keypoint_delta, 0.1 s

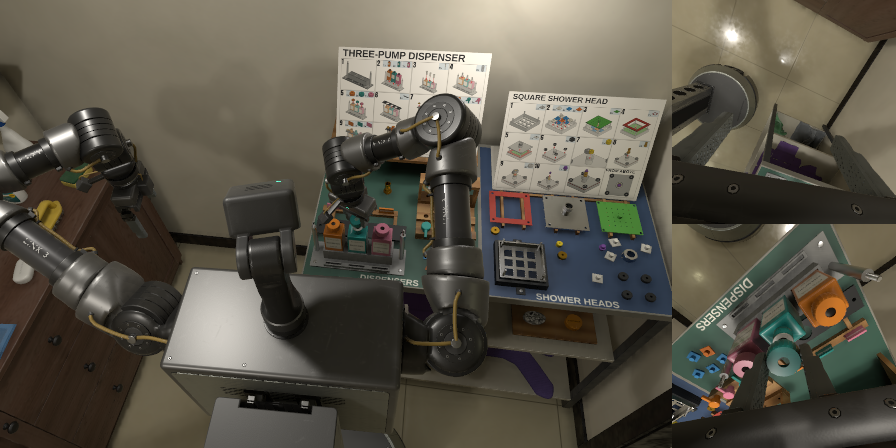R -2 1027 760, 10 98 17, -83 -1 56, 35. L -496 890 698, 0 100 0, -5 0 100, 110. Base. Camera 2057, -4 81 59, 100 6 0

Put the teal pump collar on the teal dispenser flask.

R488513486515493526523493521 L499500500 B500500500
